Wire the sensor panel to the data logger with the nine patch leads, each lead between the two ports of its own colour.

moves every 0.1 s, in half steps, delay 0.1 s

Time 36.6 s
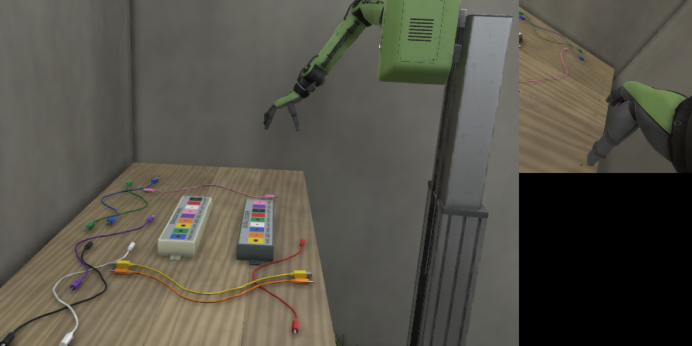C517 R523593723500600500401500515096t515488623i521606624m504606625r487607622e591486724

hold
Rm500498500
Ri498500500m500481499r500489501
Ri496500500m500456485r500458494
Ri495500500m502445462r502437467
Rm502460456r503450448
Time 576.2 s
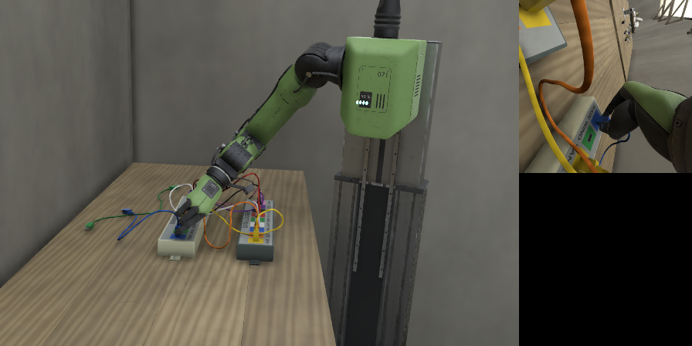C517 R457624544434575506493502400000t514539623i515563626m507545563r490543556e494591638

R496508502502500500500t500499500i500499500
R496506502502500500500t500499500i500502500
Rt500498500i500503500
Rt500497500i500503500
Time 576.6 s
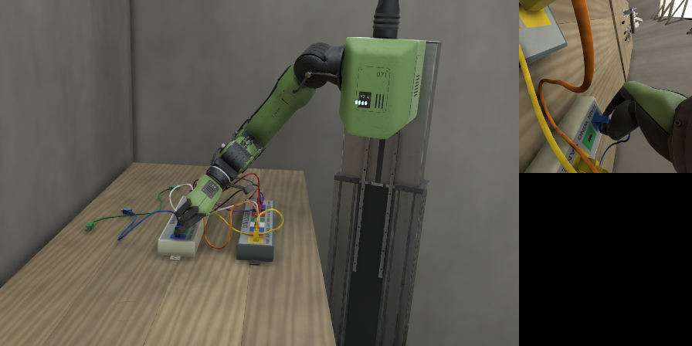C517 R457624544435575506493502400003t514536623i515565626m507545563r490543556e494591638

R500502502t500492500i500505499m500500502r500499502
Rt501492501i500504499m500497504r500498506
R502498500t501494501i500501499m500499509r500497507
R506492502500498502500t501497501i500498500m500499507r500498506
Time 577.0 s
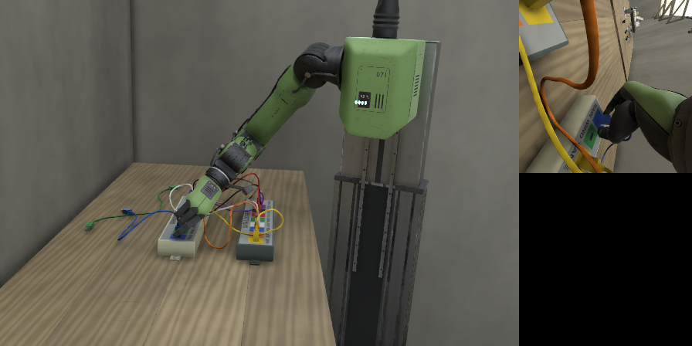C517 R457625544435576506493502400012t514529624i515570625m507543566r490541560e494591638

R510482504502494504500m500501506r500499504
R516464504500488508500t501499500r500500503
R522444500498484512500i500498500
R518420498500478520500m499500502
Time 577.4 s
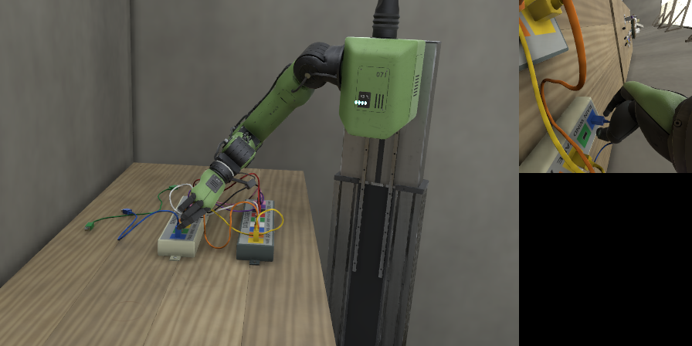C517 R459619545431573502499502400014t515527624i515568626m507543573r490540565e492588640

R510406498504472528500
R496412498508468530500
R484426498514470530500
R474434492514478528500
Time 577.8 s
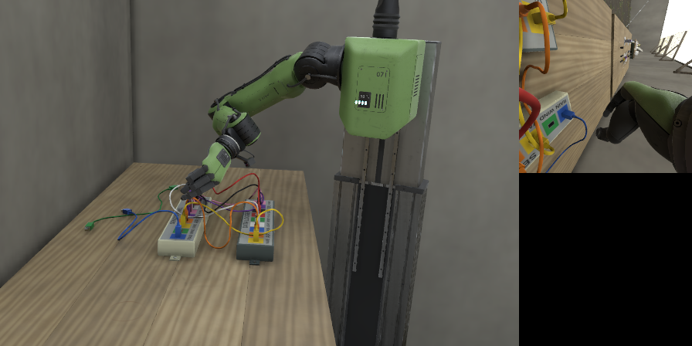C517 R460600544419558489520509402014t515527624i515568626m506543574r490540566e476569643

R470442488508490520500
R472456488492512500500
R476474490474528480500
R476496478470522470500
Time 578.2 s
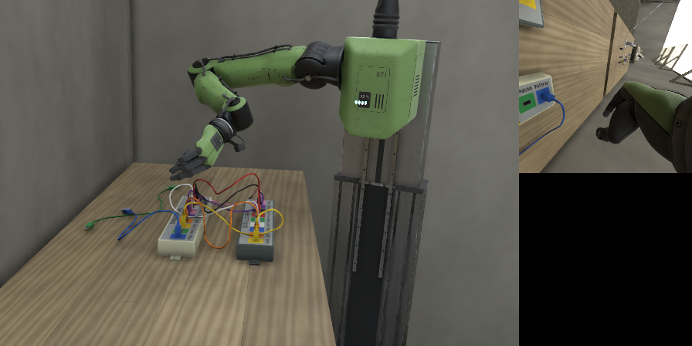C517 R454588541415552489519510402014t515527624i515568626m506543574r490540566e461541636

R474516464474506470500
R478524454480490474500
R484524452484478478500
R488520456486474480500
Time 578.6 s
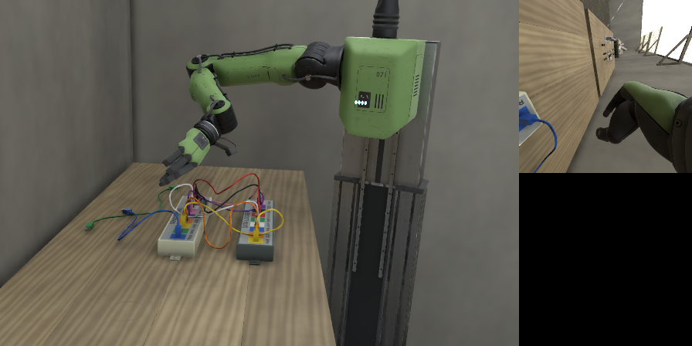C517 R449592533428566479518488402014t515527624i515568626m506543574r490540566e460539635

R490518464486474480500
R490516470486474480500
R492512478488472480500
R494508484488472482500
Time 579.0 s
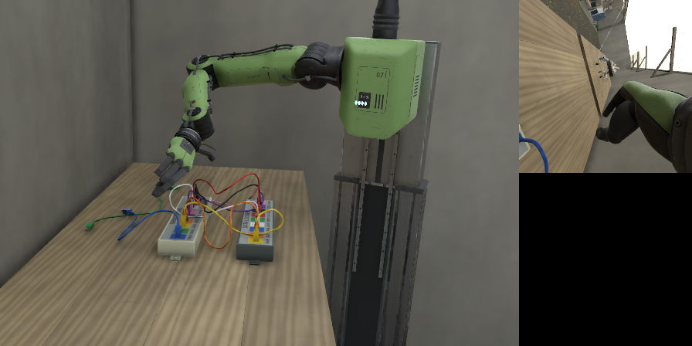C517 R447596525445573459533475409014t515527624i515568626m506543574r490540566e460539635

R494504492488472482500
R496502500490472480500
R496498508490470480500
R498496516490470480500
